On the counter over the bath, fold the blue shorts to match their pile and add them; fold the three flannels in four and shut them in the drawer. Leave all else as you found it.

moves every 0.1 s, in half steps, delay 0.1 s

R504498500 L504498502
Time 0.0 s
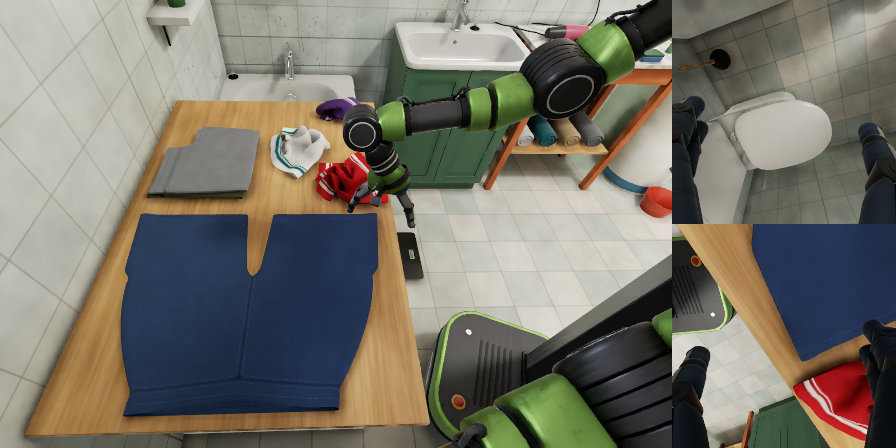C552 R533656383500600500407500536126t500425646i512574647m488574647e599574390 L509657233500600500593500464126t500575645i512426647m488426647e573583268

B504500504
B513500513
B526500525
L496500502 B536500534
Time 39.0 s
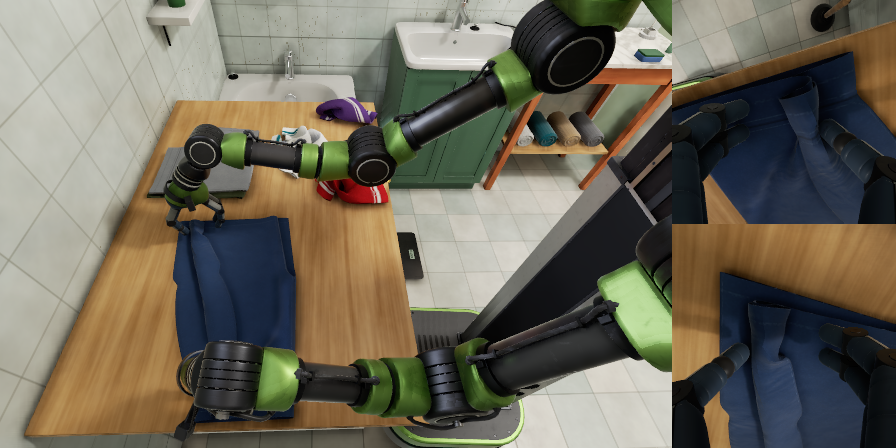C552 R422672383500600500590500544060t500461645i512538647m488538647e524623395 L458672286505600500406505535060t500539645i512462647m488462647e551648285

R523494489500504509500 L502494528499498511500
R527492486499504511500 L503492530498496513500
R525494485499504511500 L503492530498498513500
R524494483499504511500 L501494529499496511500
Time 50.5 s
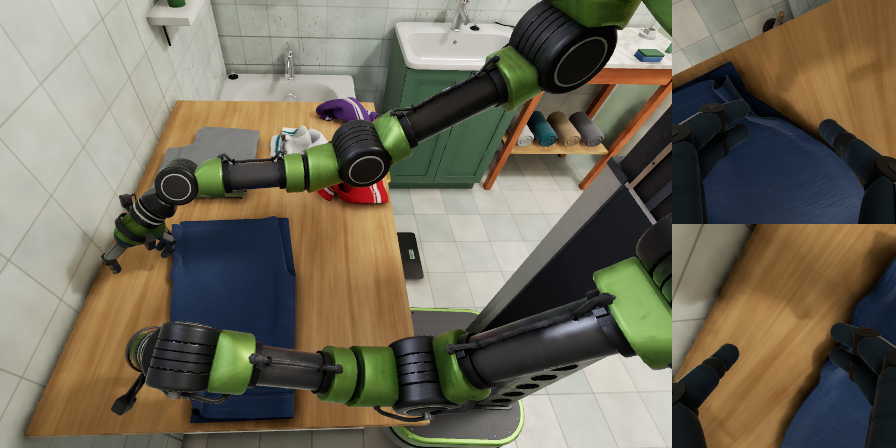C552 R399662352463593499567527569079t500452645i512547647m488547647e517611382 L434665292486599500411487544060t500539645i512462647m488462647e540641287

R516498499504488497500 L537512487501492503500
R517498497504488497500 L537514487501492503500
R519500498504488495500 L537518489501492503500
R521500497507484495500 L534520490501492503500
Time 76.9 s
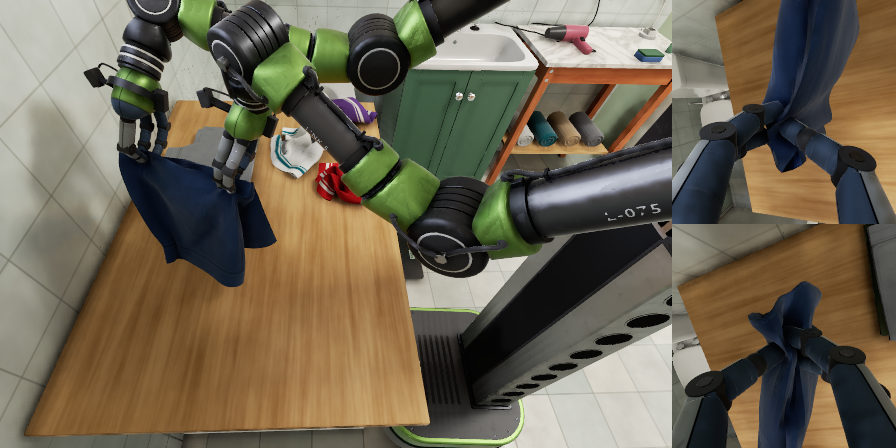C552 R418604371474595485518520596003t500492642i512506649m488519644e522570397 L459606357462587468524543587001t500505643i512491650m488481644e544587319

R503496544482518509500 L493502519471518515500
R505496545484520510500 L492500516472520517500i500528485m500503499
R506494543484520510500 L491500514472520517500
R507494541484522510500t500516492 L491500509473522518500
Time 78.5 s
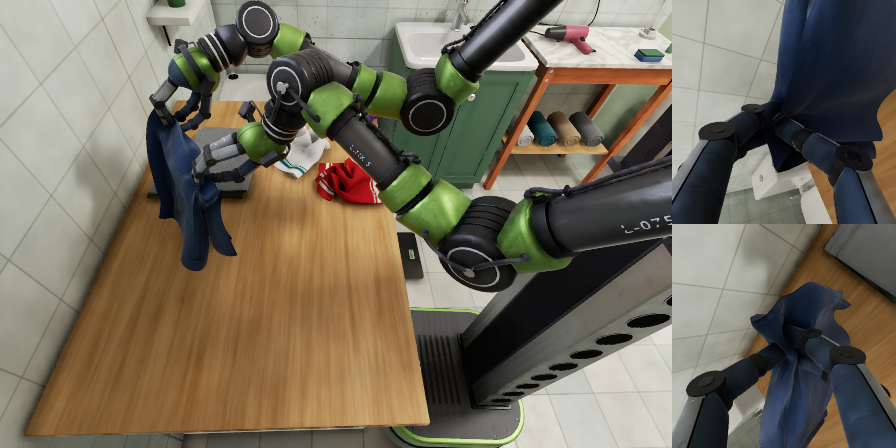C552 R425602392440578483558557559002t500494642i512506649m488519644e551596403 L448605357414544474534587535000t500501642i512490651m488481644e556595317

R526492506495528506500 L485494484496526509500
R524494505495526506500 L486496487495524506500
R524494505496524505500 L486494489496522505500
R524496505496524505500 L487496489496520503500
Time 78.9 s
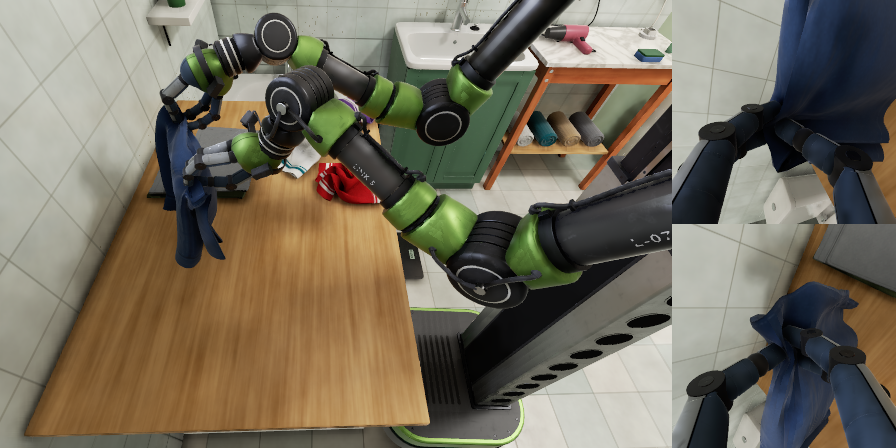C552 R429601394435575491564561546002t500494642i512506649m488519644e558600401 L445605355409538487534590526000t500501642i512490651m488481644e558598313

R523496502498522504500 L489494490498520504500
R521496501498520504500 L491496491498518504500
R520494501498518504500 L493494492499516502500
R516494499498514504500 L494496495499514502500
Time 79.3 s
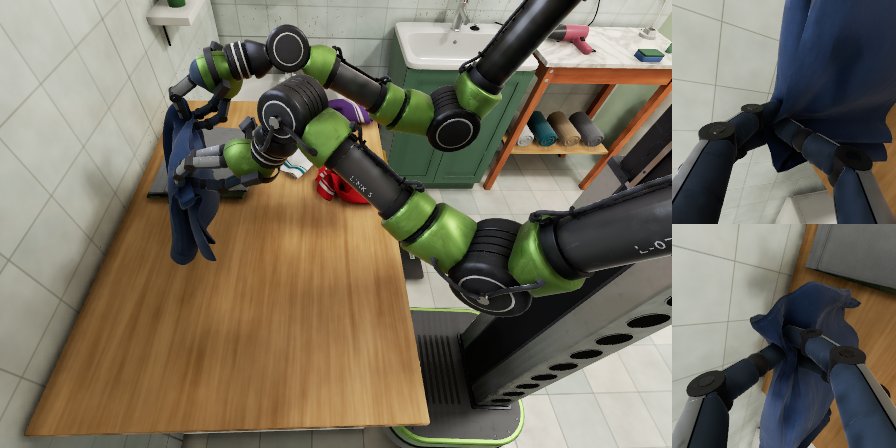C552 R432601395433574499569563536002t500494642i512506649m488519644e563602400 L443604354407537497535591521000t500501642i512490651m488481644e558598310

R512494499499510502500 L495496496
hold
hold
hold
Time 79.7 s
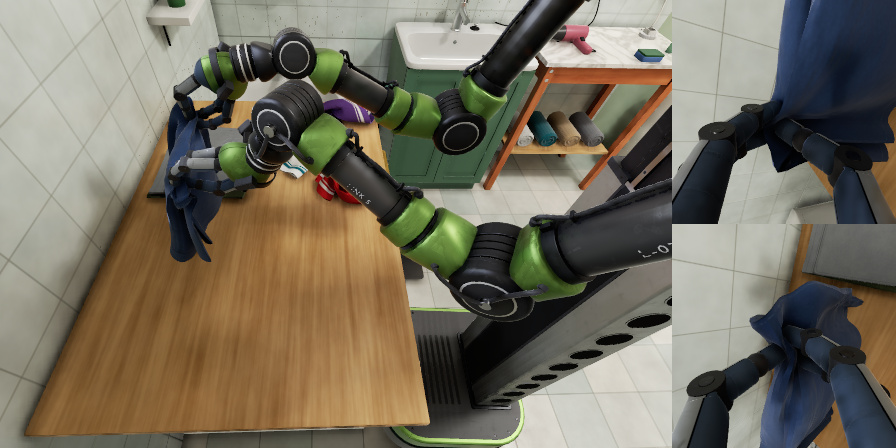C552 R434601395432573503570564531002t500494642i512506649m488519644e565603399 L442604353407536503536591518000t500501642i512490651m488481644e558599309

hold
hold
hold
R502496496 L504496497
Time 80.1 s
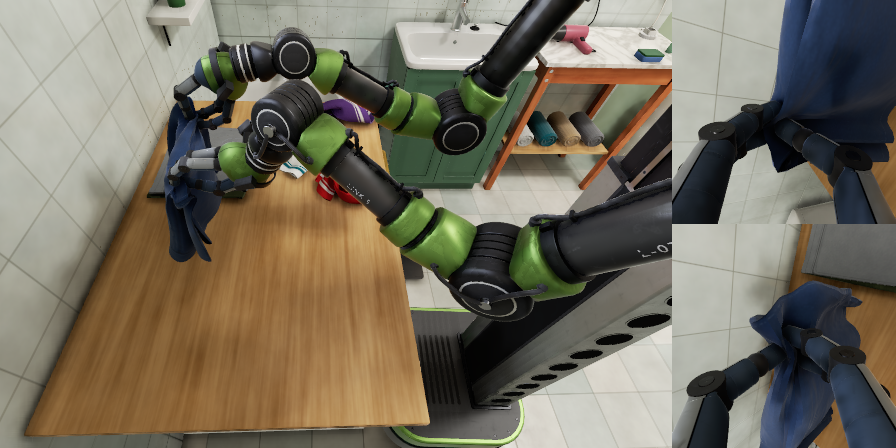C552 R434601395432573503570564531002t500494642i512506649m488519644e565603399 L441604353407536503536591518000t500501642i512490651m488481644e558598309

hold
hold
L504498497
hold
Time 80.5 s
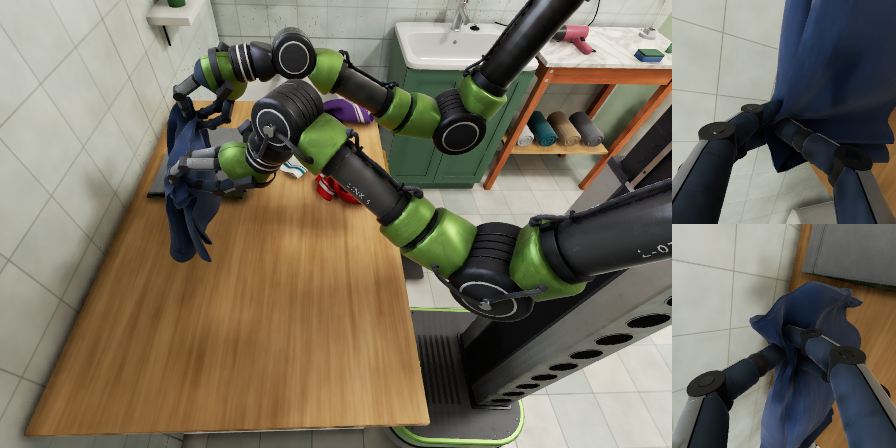C552 R434601395432573503570564531002t500494642i512506649m488519644e565603399 L442604353407536503536591518000t500501642i512490651m488481644e558599309

hold
B500499500
B500491498
B500479495
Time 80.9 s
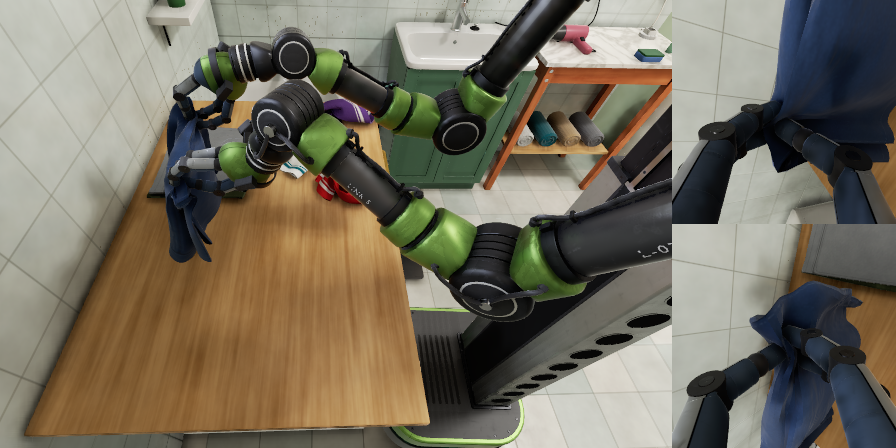C552 R434600395432573503570564531002t500494642i512506649m488519644e565603399 L442604353407536503536591518000t500501642i512490651m488481644e558599309

B500466492
R504500515 B501455489
B501446487
B500442486
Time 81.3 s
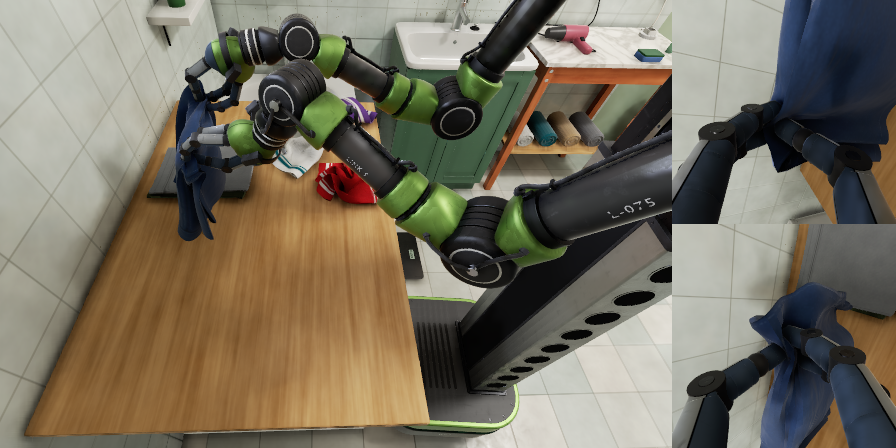C552 R436600414432573505571564529002t500494642i512506649m488519644e567603412 L442604372407536506537591517000t500501642i512490651m488481644e558598323

L502498501 B500441486
B500444486
B500450487
B500458490
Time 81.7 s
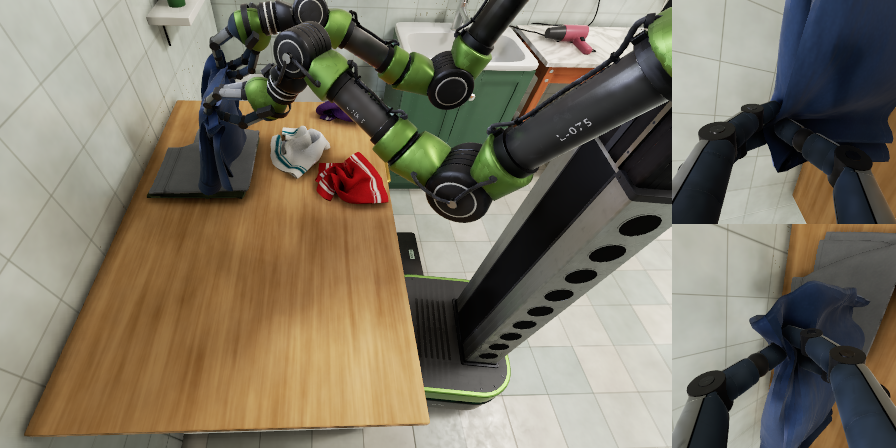C552 R440601448432573507572564526002t500494642i512507649m488519644e570603439 L444604405407536509537592515000t500501642i512490651m488481644e557599350

B500469492
B500482495
hold
hold
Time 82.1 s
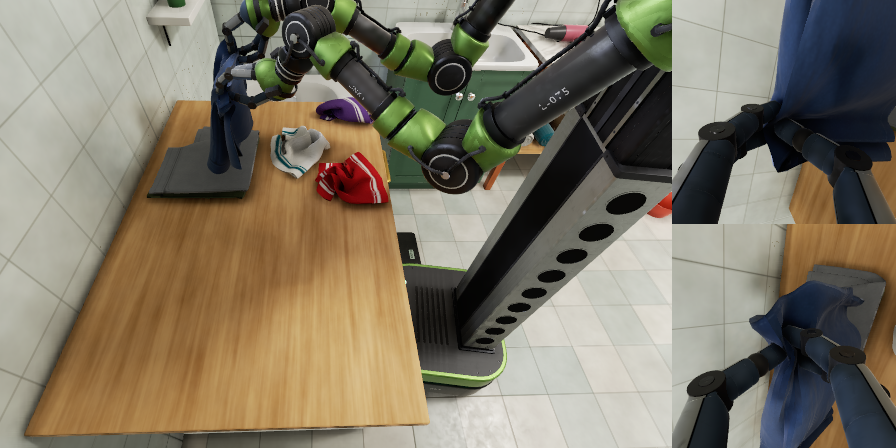C552 R442601463432573508573564524002t500494642i512506649m488519644e573603454 L446604421407536511538592514000t500501642i512490651m488481644e558599365

hold
hold
hold
hold
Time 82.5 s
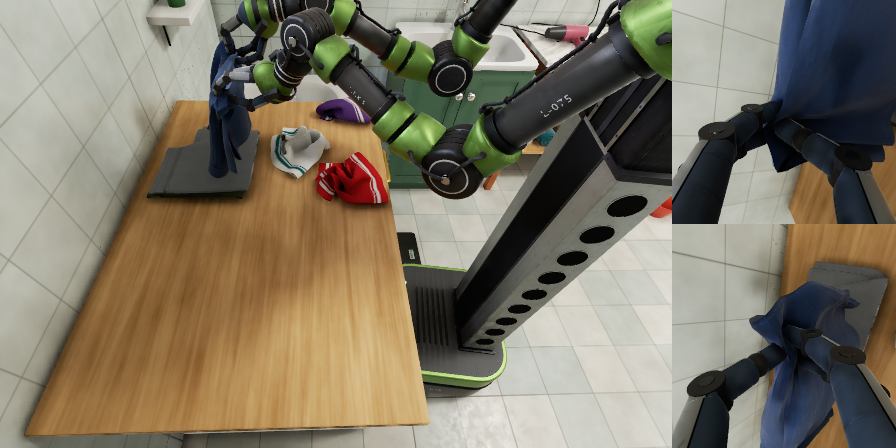C552 R442600460432573509573564525002t500494642i512507649m488519644e573603453 L446604418407536511538591515000t500501642i512489651m488481644e558599365

hold
hold
hold
hold
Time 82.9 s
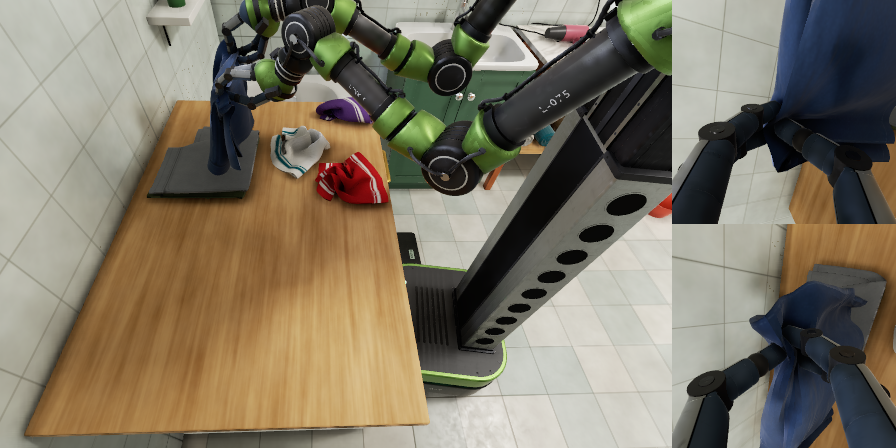C552 R442601462432573509573564524002t500494642i512507649m488519644e573603454 L446604420407536511538592515000t500501642i512489651m488481644e558599365

hold
hold
hold
hold
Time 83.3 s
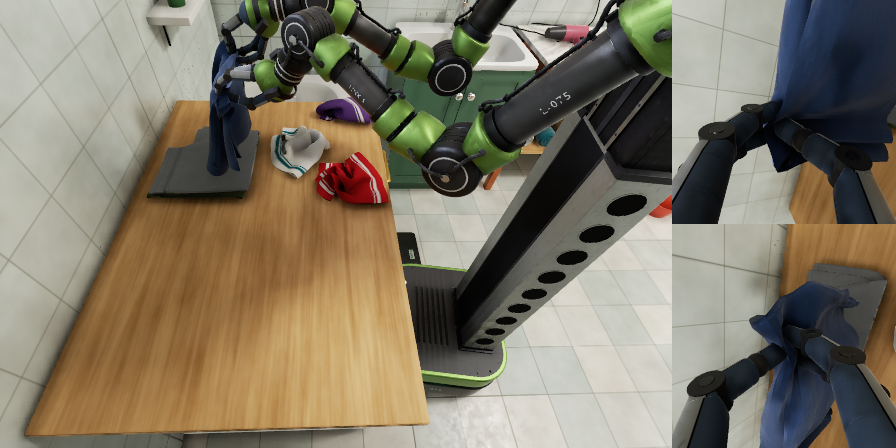C552 R442601461432573509573564525002t500494642i512507649m488519644e573603454 L446604419407536511538591515000t500501642i512489651m488481644e558599365

hold
hold
hold
hold
